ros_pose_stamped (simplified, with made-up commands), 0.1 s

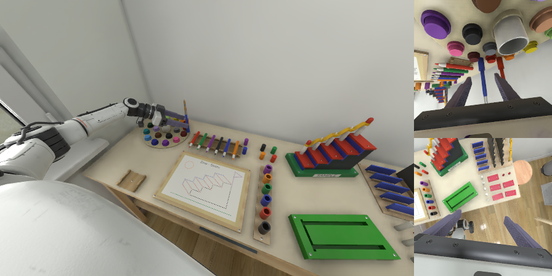R 329 -419 1107, 17 -4 -98, -26 -97 0, 128. L 611 435 833, 65 -54 -53, 64 77 0, 68. Base. Head 29 43. Camera 143 40 1277, 64 35 -68, 48 -88 0
right_pose: {position: {x: 0.3290, y: -0.4189, z: 1.1069}, orientation: {x: 0.988, y: -0.131, z: 0.086, w: 0.011}}
right_gripper: {position: 0.1280}
left_pose: {position: {x: 0.6115, y: 0.4354, z: 0.8335}, orientation: {x: 0.295, y: 0.823, z: -0.166, w: 0.457}}
left_gripper: {position: 0.0684}
base: {forward: 0.0000, left: 0.0000, turn_left: 0.000}
head: {pan: 0.499, tilt: 0.754}

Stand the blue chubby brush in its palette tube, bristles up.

right_pose: {position: {x: 0.3285, y: -0.4191, z: 1.1066}, orientation: {x: 0.988, y: -0.131, z: 0.086, w: 0.011}}
left_pose: {position: {x: 0.5952, y: 0.4494, z: 0.8541}, orientation: {x: 0.295, y: 0.823, z: -0.166, w: 0.457}}
base: {forward: 0.0002, left: 0.0001, turn_left: -0.001}
head: {pan: 0.497, tilt: 0.754}
